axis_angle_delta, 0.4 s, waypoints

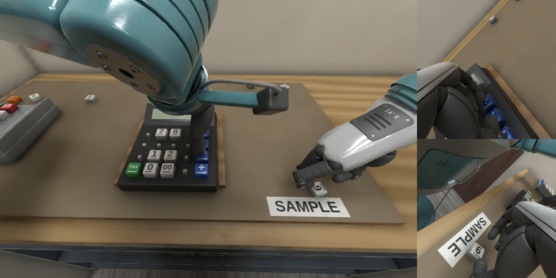R 415 -134 894, 0 0 -100, -36 93 0, 21, tips 16 22 106, 17 72 108, 6 44 74. L 460 69 907, -6 -2 -100, -99 -14 6, 13, tips 18 -27 106, 18 -66 105, 6 -43 73. Base. Head 11 47. Camera 257 15 1132, 67 13 -73, 19 -98 0

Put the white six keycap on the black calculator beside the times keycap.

right position: 0.0 0.0 -1.3; rotation: 0.00 0.03 1.00 0.5; gripper: 1.4; thumb: 0.1 0.4 0.0; index: 0.1 -0.5 0.0; middle: -0.1 0.0 0.0
left position: -0.1 0.1 1.1; rotation: 0.27 0.93 0.25 1.3; gripper: 2.2; thumb: -0.1 0.5 0.0; index: -0.2 -0.9 0.4; middle: 0.0 0.0 0.0
base: 0.0 0.0 0.0
